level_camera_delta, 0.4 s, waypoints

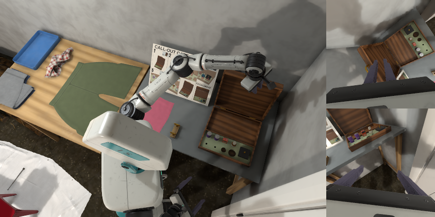R 74 1305 155, 58 56 59, 47 37 -81, 128. L 362 924 554, 31 94 15, -72 33 -61, 22. Base. Camera 2114, -7 89 45, 100 8 0

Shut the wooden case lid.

R500500500 L504498594501454482500 B500500500
